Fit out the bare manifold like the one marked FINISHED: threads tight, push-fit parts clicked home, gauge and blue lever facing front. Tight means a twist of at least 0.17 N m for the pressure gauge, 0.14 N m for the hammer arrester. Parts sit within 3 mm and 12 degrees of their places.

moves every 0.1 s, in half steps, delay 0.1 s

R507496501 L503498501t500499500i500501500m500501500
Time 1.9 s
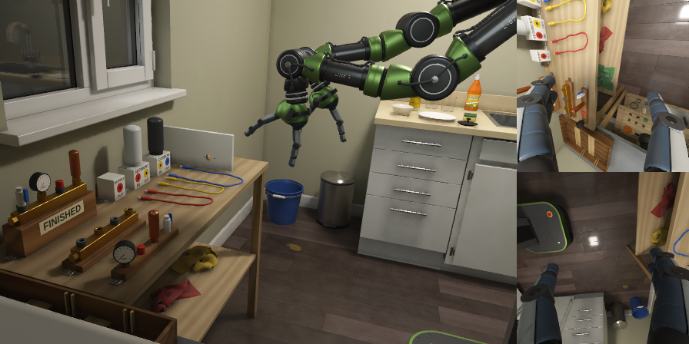C519 R557577578500600500406500534126t500425646i512574647m488574647e623494584 L516576536455588516582548470126t500575645i512426647m488426647e609519503

R506506499500500504500 L507500497501498502500t500491500i500509500m500509500
R507524497503500512500 L515504491502496504500t500488500i500512500m500512500
R510536493506500517500 L526510484502494504500t500489500i500511500m500511500
R513536490507498521500 L535512480502492504500t500489500i500511500m500511500
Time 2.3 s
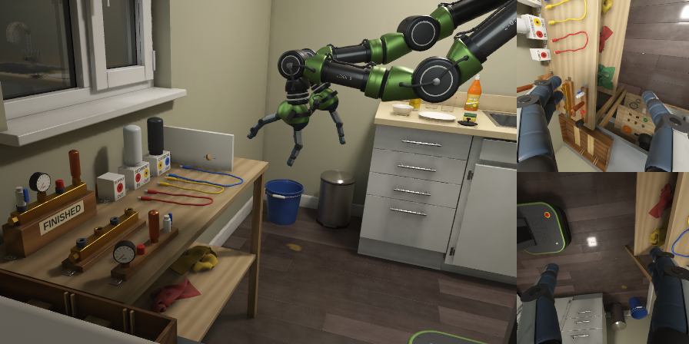C519 R556579578497600501406497534126t500425646i512574647m488574647e624496584 L517577535454587516582549471112t500565646i512436647m488436647e610520502

R511524490507498525500 L544514475501490506500t500489500i500511500m500511500
R510514489509498529500 L550518470501488506500t500489500i500511500m500511500
R509500487509498533500 L557520467503486505500t500489500i500511500m500511500
R508484485509498538500 L565522463503486505500t500489500i500511500m500511500
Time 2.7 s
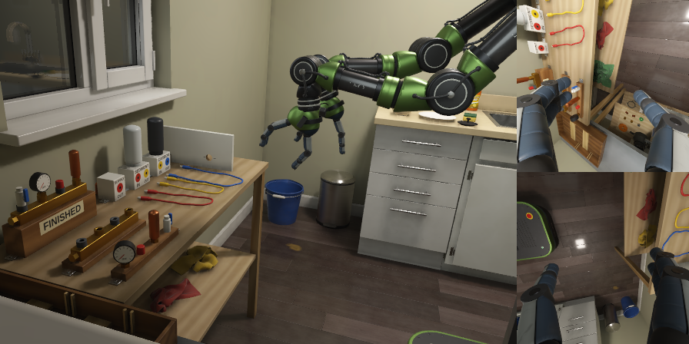C519 R557583576483598506407482533126t500425646i512574647m488574647e635511582 L524580531451586514582551476087t500553646i512449647m488449647e617527499

R516470486509500542500 L574522461502484504500t500489500i500511500m500511500
R526458486508500545500 L584524457502484504500t500489500i500511500m500511500
R558462491509502542500 L593524454501484502500t500489500i500512500m500512500
R591474495506502537500 L601526451501484502500t500488500i500512500m500512500
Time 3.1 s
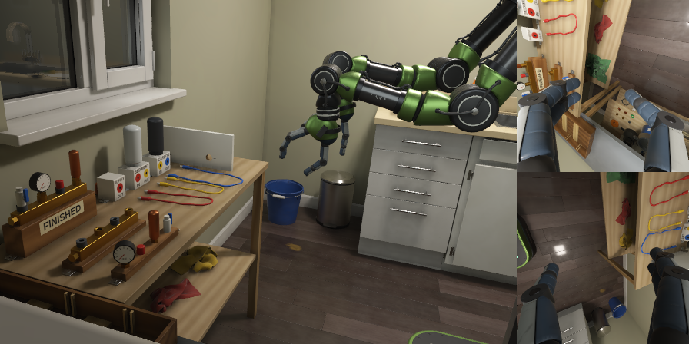C519 R559579574461591510414459531126t500425646i512574647m488574647e650525581 L535584524448585511583553484061t500540646i512461647m488461647e630535494

R626490501507502530500 L610524451501484502500t500488500i500512500m500512500
R651498507506502526500 L614524451500484500500t500494499i500505499m500505499
R670500514507502521500 L619522452499484498500t500481494i500515496m500515496
R684500521508502516500 L619522452498486496500t500494498i500505499m500505499
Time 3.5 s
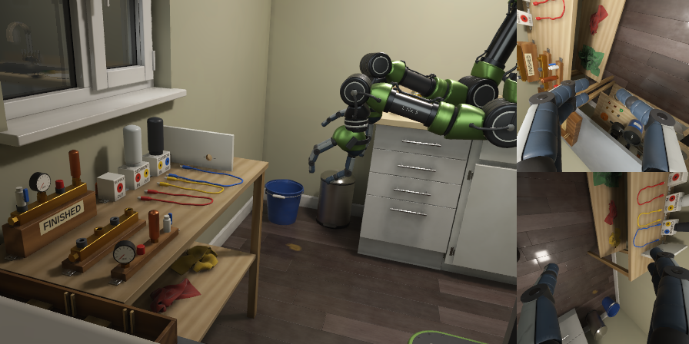C519 R578577574446583514423444530126t500425646i512574647m488574647e675538581 L553588516446584506584554492037t500528645i512473646m488473646e648541488

R693498525507502510500 L618520454499488494500t500485495i500512497m500512497
R697498530507502506500 L616518455499488494500t500507503i500496502m500496502
R693498532506502499500 L609516458499490494500
R686500535506502495500 L601516462497490495500
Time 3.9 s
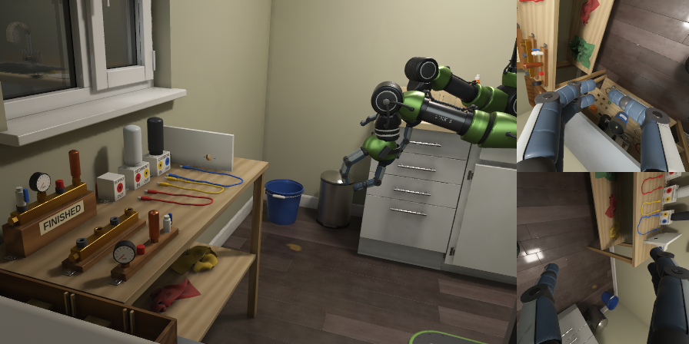C519 R610577577441579518427438528126t500425646i512574647m488574647e708544585 L572591508448586502586552498022t500519643i512480645m488480645e665544482

R646498529 L578510473497492495500
R589498516 L545506483
L519502493
hold
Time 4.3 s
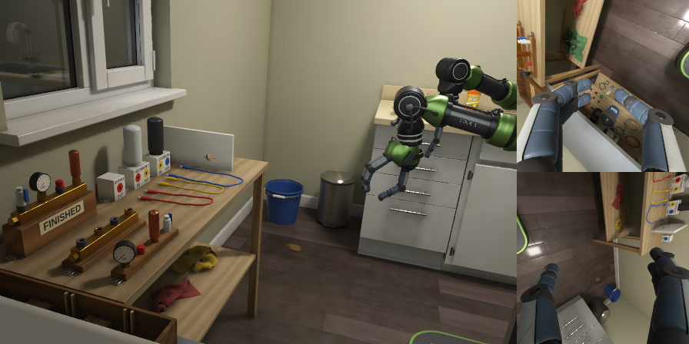C519 R632576581442579520426439527126t500425646i512574647m488574647e733540590 L584593503450587499587550501032t500525646i512476647m488476647e678543478

R498502501
hold
hold
hold
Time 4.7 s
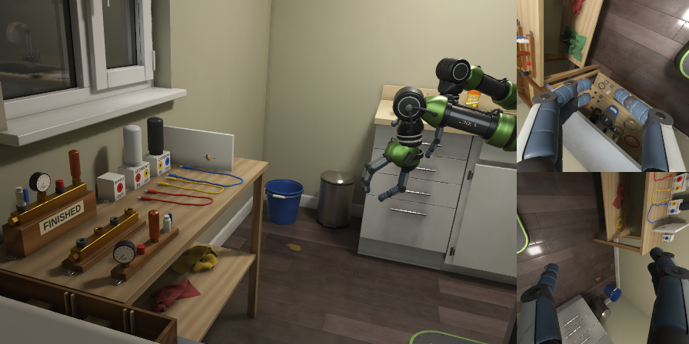C519 R632577582443580520425439527126t500425646i512574647m488574647e734539590 L584593503451587499587549501032t500525646i512476647m488476647e678543478

hold
R504498498 L504498500
R505498497
hold
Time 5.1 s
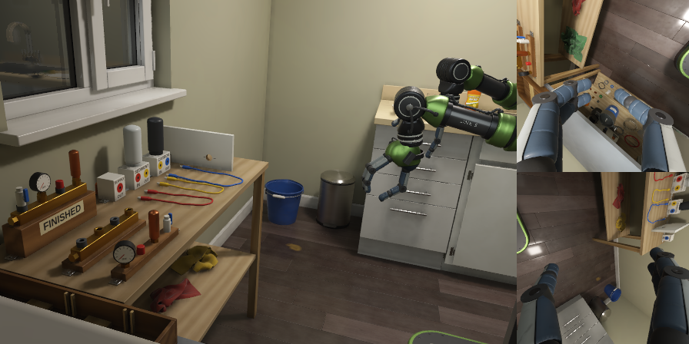C519 R632577582443580520425439527126t500425646i512574647m488574647e734539590 L584593503451587499587549501032t500525646i512476647m488476647e678543478

hold
hold
hold
L502498499 B502501500
B507504500
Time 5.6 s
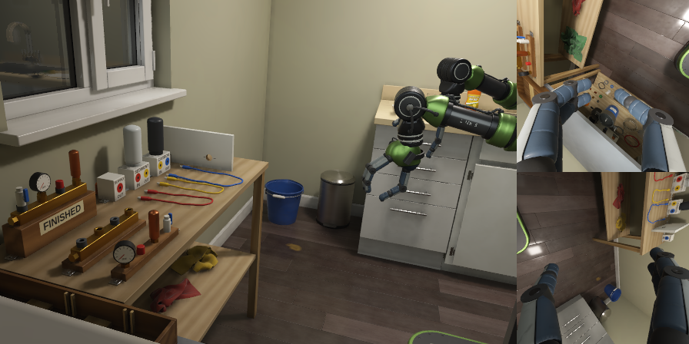C519 R633576581443580520425439527126t500425646i512574647m488574647e734539590 L584593503451587499587549501032t500525646i512476647m488476647e678543478

R500500500 B514507500
B521511501
B527514501
B534518501
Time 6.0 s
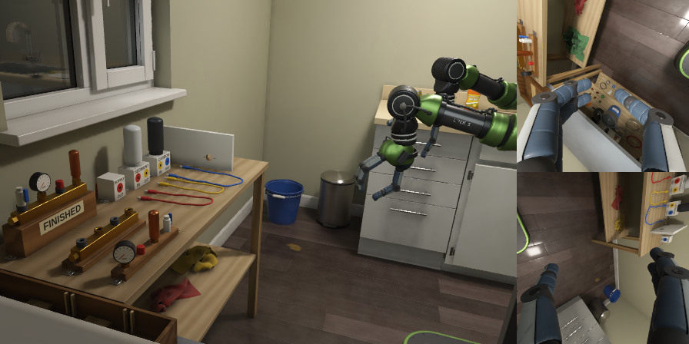C519 R626576580443579520426439527126t500425646i512574647m488574647e729539589 L578593502451587499587550501032t500525646i512476647m488476647e673543477

B540521501
B545524501
B550526502
B554529502
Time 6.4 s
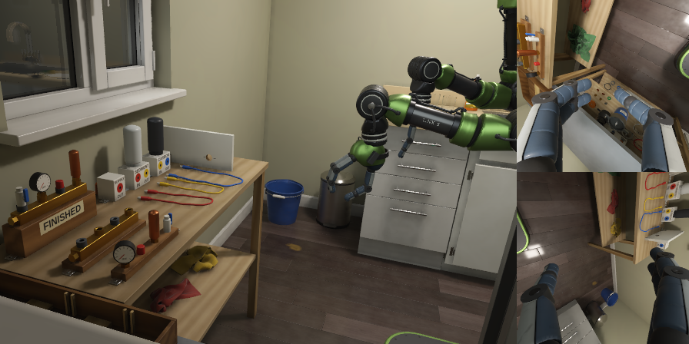C519 R606576577443579520425439527126t500425646i512574647m488574647e710539587 L558593499451587499587549502032t500525646i512476647m488476647e655543475

B558531502
B560532501
B563533502
B564534502
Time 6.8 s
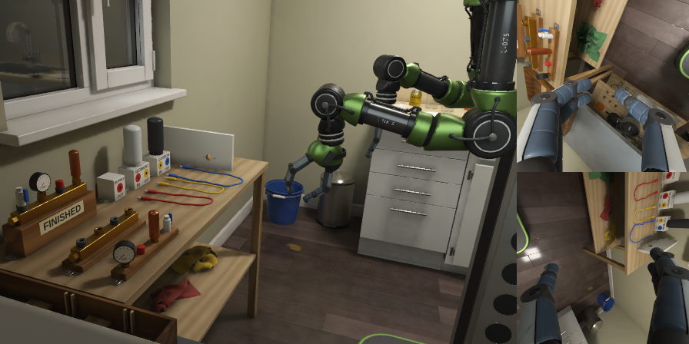C519 R578576573443580520425439527126t500425646i512574647m488574647e683539583 L530593494451587499587549502032t500525646i512476647m488476647e628543471

B565534502
B565534502
B564534502
B562533502
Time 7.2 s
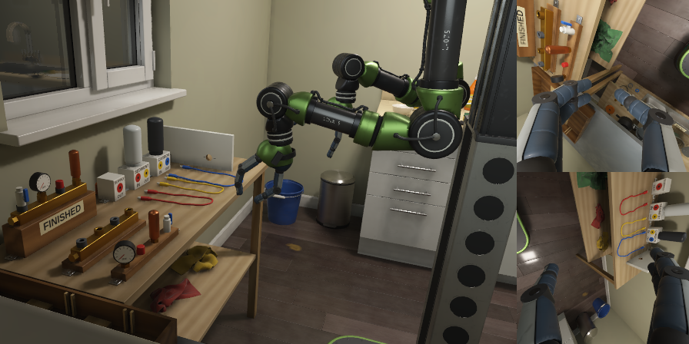C519 R546577568443580519425439526126t500425646i512574647m488574647e652539579 L499593489451587498587549503032t500525646i512476647m488476647e597543466

B560531502
B557530502
B553528501
B548526501
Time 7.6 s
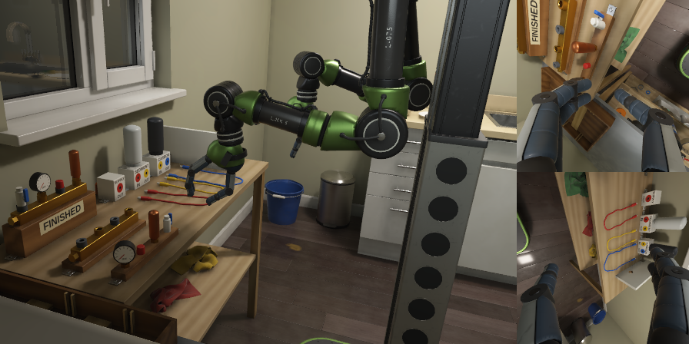C519 R518577563443580519425440526126t500425646i512574647m488574647e623539575 L471593484451587498587549503032t500525646i512476647m488476647e569543461

B543523501
B538520501
B532517501
B526513501
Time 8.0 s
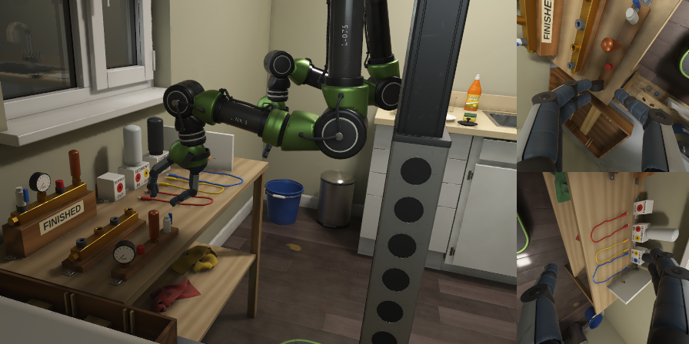C519 R498577560443580519425440525126t500425646i512574647m488574647e602539571 L451593480451587498587549503033t500525646i512476647m488476647e548543458

B519510501
B512506500
B505503500
hold
